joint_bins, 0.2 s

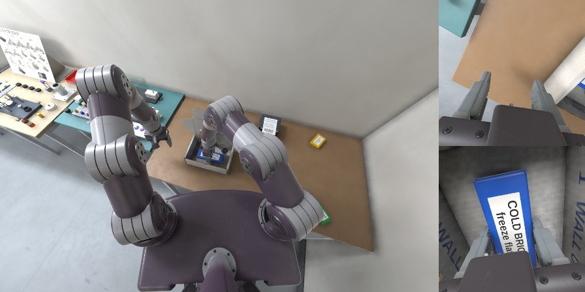R joints -32 62 17 82 -1 19 -40, 420 35 19, 0 -1 -100, 95 -31 0, 57. L joints 12 43 12 105 0 20 -10, 439 273 130, 0 0 -100, 4 -100 0, 60. Torso joints 774. Base. Camera 10 0 853, 49 -2 -87, -3 -100 0

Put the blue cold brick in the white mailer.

128 128 128 128 128 128 128 196 128 128 128 128 128 128 128 164 128 128 128 128
